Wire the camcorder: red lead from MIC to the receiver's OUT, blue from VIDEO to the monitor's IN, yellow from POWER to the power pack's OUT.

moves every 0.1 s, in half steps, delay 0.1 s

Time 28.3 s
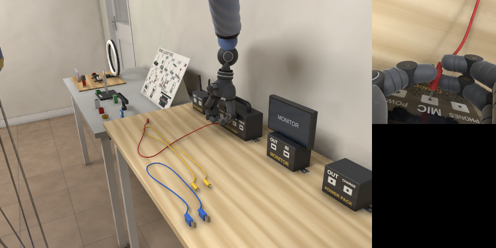C523 R525624547486598490440500580003t500492657i515518658m485516660e514483465

hold
hold
R508496506
R516496508
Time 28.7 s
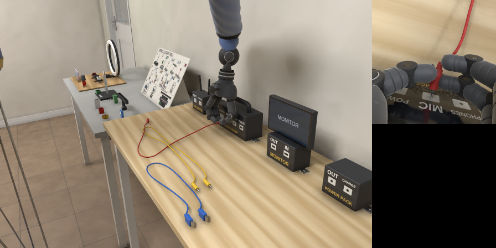C523 R526625547486598490440500580003t500492657i515518659m485516660e514483466

R521494512
R521494512t500517487i500492497m500478489
R518494509
R513492506
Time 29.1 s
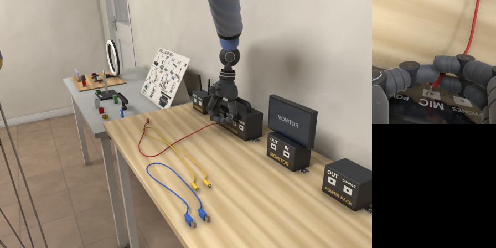C523 R527625548487599490441500581000t500495657i515508654m485518661e514484466

R508492503
R506492502
hold
Rt500512490i500496498m500482491
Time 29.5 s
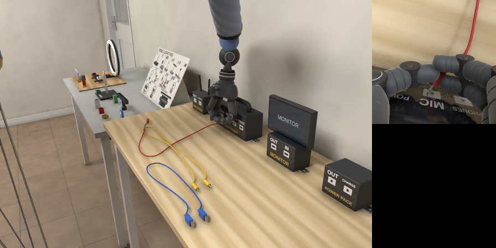C523 R527625548487599491441500581000t500496657i515508655m485518661e514483465

R507494504t500504497i500499499m500493498
Rt500499500i500501500m500500501
Rt500498500i500502500m500501500
Rt500497499i500503500m500503499
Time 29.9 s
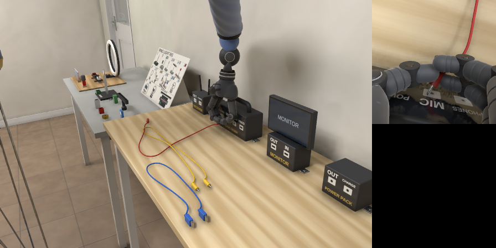C523 R527625548487599491441500581000t500494658i515508655m485519662e514483465

Rt500496499i500505500m500503499
Rt500483502i500510503m500507499
Rt500480503i500509504m500506499
R507492500t500480502i500506504m500502499
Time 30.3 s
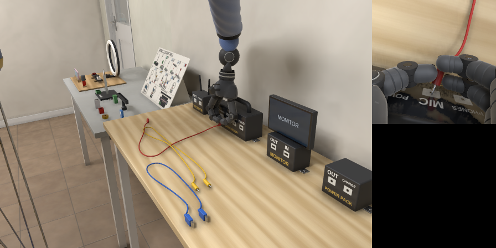C523 R527625549488599491442500581011t500487658i515515656m485525661e514483465

Rt500485500m500497499
Ri500502502m500494500
Ri500501501m500495500
R509484497
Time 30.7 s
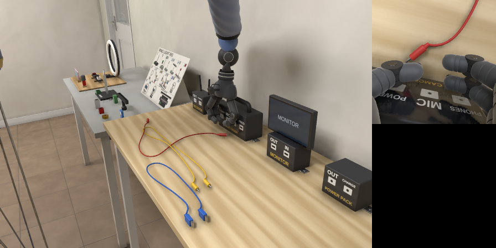C523 R526625549488599491442500582025t500474658i515520660m485522660e514484465

R502462494t500496501e502480508
R485442490499492502500t500496501i500503500m500502500
R448442485502490497500t500498501m500502500
R417458484507488486500t500504500i500502500
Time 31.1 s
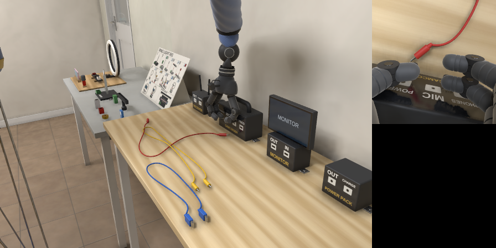C523 R525618547489599492441500581030t500469659i515521660m485521660e516478459

R418474501517484471500t500506500
R425486520528480458500t500506500
R435494526531476456500e500504467
R435498529534474455500
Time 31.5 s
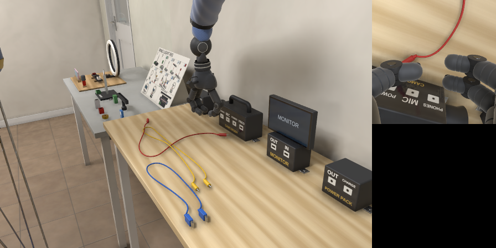C523 R509613549513599506432505573025t500475659i515522660m485523660e517476449

R430498533536472457500
R423498538534470460500
R408496545528462465500e495534497
R397498554519458474500e497524519
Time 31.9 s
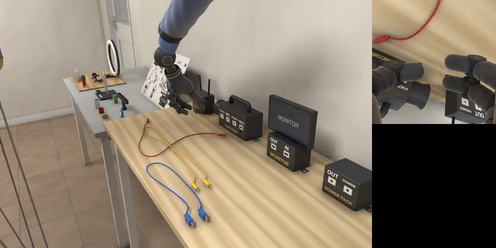C523 R495613557537586534420512558024t500476659i515522660m485523660e516482448

R392500563503456488500e494516553
R391506567487456501500e490506584
R397512566471458515500e486492608
R410516560461462522500e476486623
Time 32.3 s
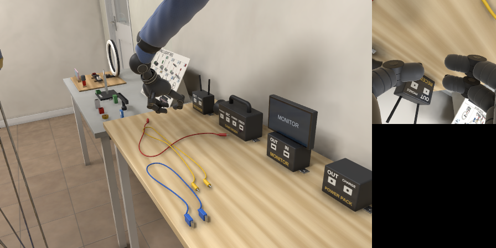C523 R472614571529585543406518529024t500476659i515522660m485523660e514483467

R425518551455468525500e470484629
R434520545450472525500
R439524541448472521500
R447526537456474516500
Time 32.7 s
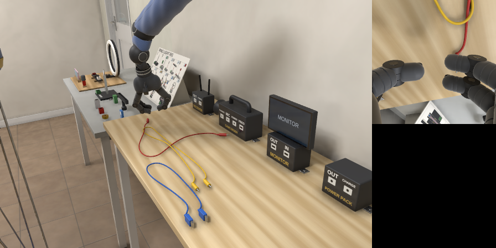C523 R455620581506598517400506502024t500476659i515522660m485523660e506482495

R470530521473486508500
R488530507488496504500
R497516498
hold
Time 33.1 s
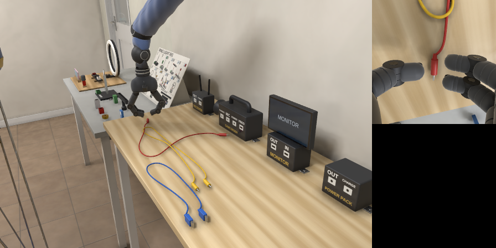C523 R450627585499600500400499492024t500476659i515522660m485523660e500485506

R498498499
hold
hold
R498514499501498498500
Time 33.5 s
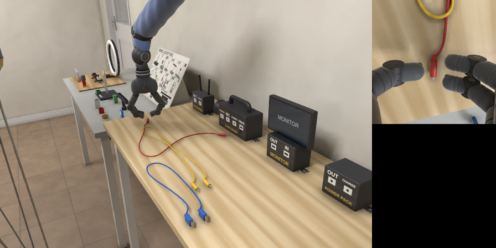C523 R450627585499600500400499492024t500476659i515522660m485523660e500485506

R499530497e493516507
R499532497
R500524500
R497518501
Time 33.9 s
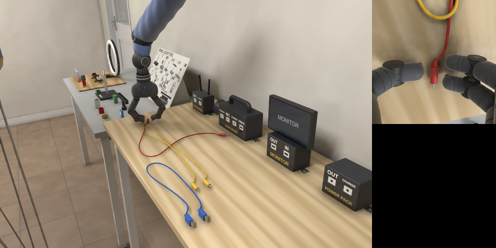C523 R450633585500600500400500491024t500476659i515522660m485523660e499488507

R496512499
R496506499
hold
Rt500504500i500496500m500496500
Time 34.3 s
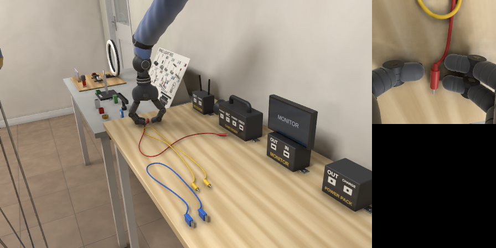C523 R450635585500600500400500491024t500476658i515522660m485522660e498489508

hold
Ri500496501m500496501
Rt500503501i500496501m500496501
Ri500496501m500496501
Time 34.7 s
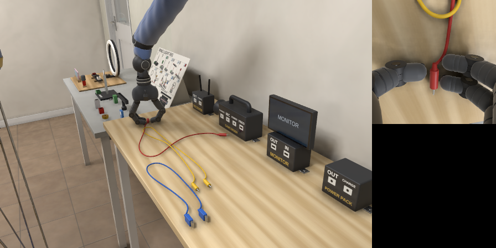C523 R450635585500600500400500491017t500479658i515518659m485518659e498489508

Rt500503501i500496501m500496501
Rt500503500i500495500m500495500
Rt500504500i500495500m500495500
Rt500499500i500495500m500499500
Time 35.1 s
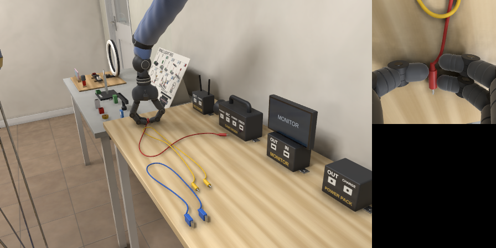C523 R450635585500600500400500491010t500482658i515514660m485514660e498489508

Ri500495500m500501500
Ri500495500
R499504497i500495500
hold
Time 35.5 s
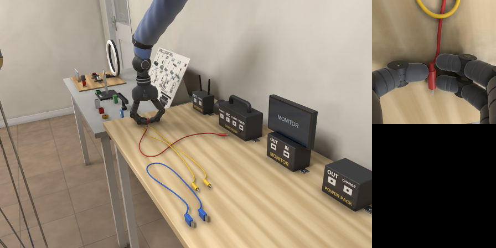C523 R450635585500600500400500491009t500481658i515511660m485514659e498489508

Ri500495501
hold
Ri500495501
Ri500495500
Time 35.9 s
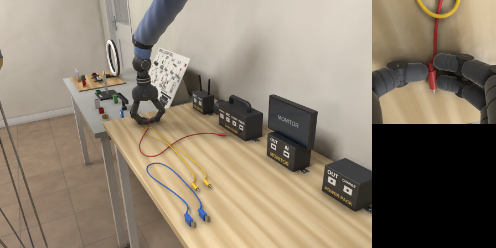C523 R450635585500600500400500491008t500481658i515508660m485514660e498489508

Rt500505498i500497498m500497499
Rt500514493i500491494m500490495
Rt500521488i500485490m500484491
R499498497t500522486i500483489m500482490
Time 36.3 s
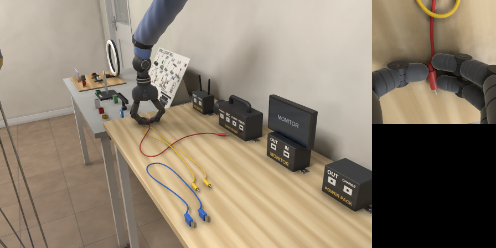C523 R450635585500600500400500491004t500484657i515506659m485514659e498489508

R499488497t500519488
R497478498t500518489i500483490m500484492
R496468499t500519488i500482489m500483491
R496462499t500517490i500484491m500485493
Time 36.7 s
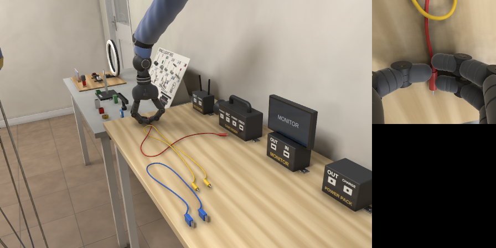C523 R450632585500600500400500491001t500486657i515506660m485512659e499487507

R498460499t500515491i500486491m500487493
R498464499i500485491m500486493
R498472499t500516491
R497482501
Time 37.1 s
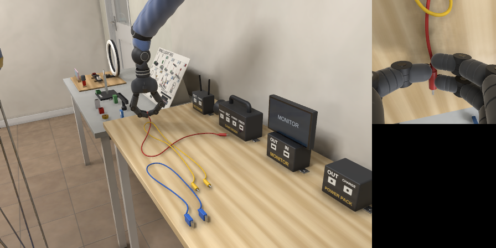C523 R450625585500600500400500491001t500486658i515506661m485512660e501484505

R497490501
hold
hold
R524490489516512494500e524496453
